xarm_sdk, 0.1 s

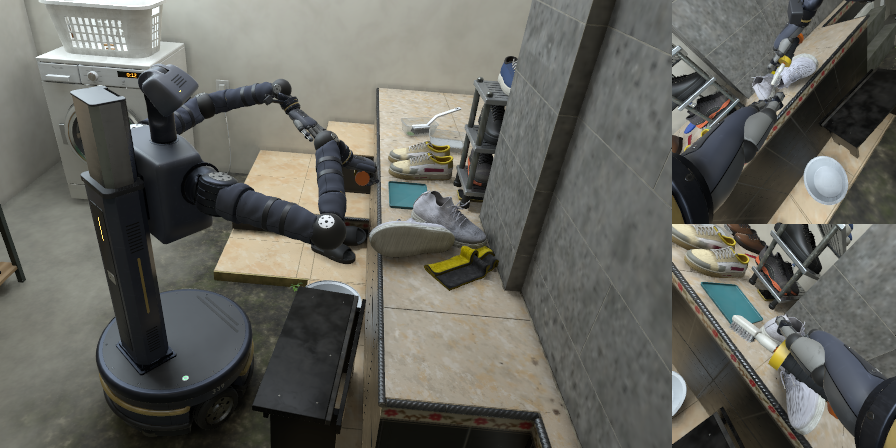R 517 -375 832, 17 -12 -98, 89 -41 21, 0, tips 65 96 78, 21 42 88, 5 38 83, -11 38 76, -29 41 67. L 537 -64 856, -10 -17 -98, -24 96 -14, 28, tips 55 -104 75, 26 -141 101, 4 -154 102, -18 -145 98, -40 -123 85. Base. Camera -582 -1265 1564, 63 57 -53, 70 -71 6
right.set_servo_cartesian([516.6, -375.2, 832.0, 168.1, 1.9, 64.7])
right.set_gripper_position(0)
right.move_thumb(65.3, 96.0, 78.3)
right.move_index(21.0, 41.6, 88.1)
right.move_middle(4.7, 37.8, 82.6)
right.move_ring(-11.4, 37.8, 76.0)
right.move_little(-28.5, 41.0, 67.4)
left.set_servo_cartesian([537.2, -64.2, 855.9, -172.0, -7.9, -167.0])
left.set_gripper_position(252)
left.move_thumb(55.1, -103.7, 74.6)
left.move_index(26.1, -140.6, 100.6)
left.move_middle(4.4, -153.6, 102.0)
left.move_ring(-17.9, -145.1, 97.6)
left.move_little(-39.8, -122.7, 85.0)
base.move(0.0, 0.0, 0.0)

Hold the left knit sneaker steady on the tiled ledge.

right.set_servo_cartesian([516.4, -375.2, 832.5, 168.1, 1.9, 64.7])
right.move_thumb(64.1, 95.4, 80.0)
right.move_index(21.1, 40.6, 82.2)
right.move_middle(4.7, 37.9, 75.8)
right.move_ring(-11.3, 37.1, 72.2)
right.move_little(-28.6, 40.5, 65.7)
left.set_servo_cartesian([537.1, -64.0, 856.0, -172.1, -7.9, -166.9])
left.move_thumb(55.8, -103.8, 74.7)
left.move_index(27.1, -143.7, 96.5)
left.move_middle(4.5, -152.7, 102.1)
left.move_ring(-17.8, -145.2, 97.5)
left.move_little(-39.8, -122.7, 84.9)
base.move(-7.5, 0.1, -1.1)
